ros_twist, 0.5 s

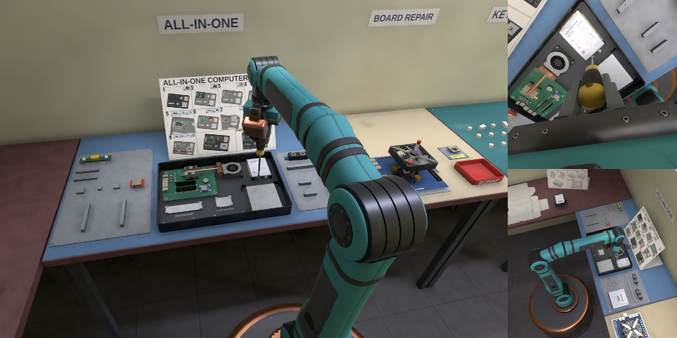R 559 108 182, 0 0 -100, -36 -93 0, 31. Camera -293 213 786, 75 -8 -65, -7 -100 3

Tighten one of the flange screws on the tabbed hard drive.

twist: {linear: {x: -0.009, y: -0.004, z: 0.000}, angular: {x: -0.01, y: 0.00, z: -2.03}}
gripper: {position: 0.021}
